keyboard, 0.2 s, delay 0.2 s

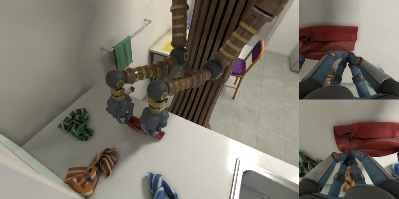R -145 690 463, -2 100 -4, 26 -3 -96, 0, tips 0 -11 182, 13 1 182, 1 8 183, -9 -1 183. L 20 688 386, -4 100 -8, 96 6 26, 0, tips 0 8 183, 15 -2 179, 3 -10 181, -8 -3 183. Camera 1701, 0 75 67, 100 0 0

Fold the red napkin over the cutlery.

R> d5 r2 w9 k1 j1 L> d2 r1 w5 k1 j1
